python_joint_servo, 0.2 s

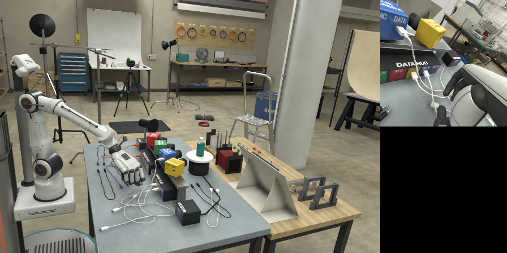R joints 31 -15 129 -34 34 33, 465 -275 68, 8 -2 -100, 59 -80 6, 14, tips 24 41 155, 25 92 156, 9 62 105, -14 57 94, -30 55 84. Torso joints 309. Base. Camera 190 -1573 836, 38 87 -31, 92 -38 8
arm.servo_j([0.548, -0.259, 2.251, -0.585, 0.585, 0.570])
arm.gripper.move(0.014)
arm.move_thumb(0.024, 0.041, 0.155)
arm.move_index(0.025, 0.092, 0.156)
arm.move_middle(0.009, 0.062, 0.105)
arm.move_ring(-0.014, 0.057, 0.094)
arm.move_little(-0.030, 0.055, 0.084)
torso.move(0.309)
base.move(0.000, 0.000, 0.000)

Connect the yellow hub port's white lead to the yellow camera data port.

arm.servo_j([0.602, -0.234, 2.250, -0.416, 0.566, 0.289])
arm.move_thumb(0.024, 0.041, 0.154)
arm.move_middle(0.008, 0.062, 0.105)
arm.move_little(-0.030, 0.055, 0.085)
